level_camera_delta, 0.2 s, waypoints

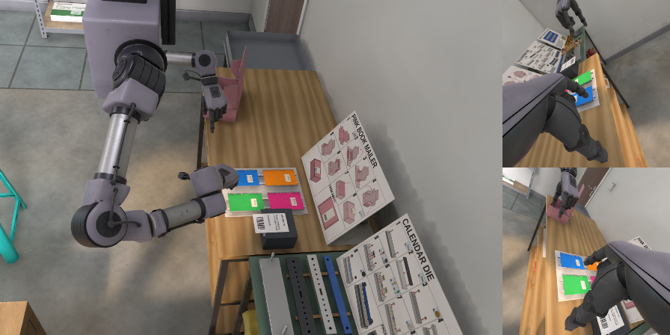R 44 1038 846, 6 99 13, 43 -14 89, 65, tips 15 -8 124, 25 100 126, 5 43 74, -11 40 66, -27 38 59. L -6 1087 1213, 2 100 -5, -41 6 91, 64, tips 15 7 124, 25 -100 125, 5 -44 74, -11 -40 66, -27 -38 60. Base. Camera 2039, 10 73 67, 99 -14 0

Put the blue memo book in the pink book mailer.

R500500502500500500499t500500500i500500500m500500500r500500500l500500500 L501500502500500500499t500499500i500501500m500500500r500500500l500500499 B508443512
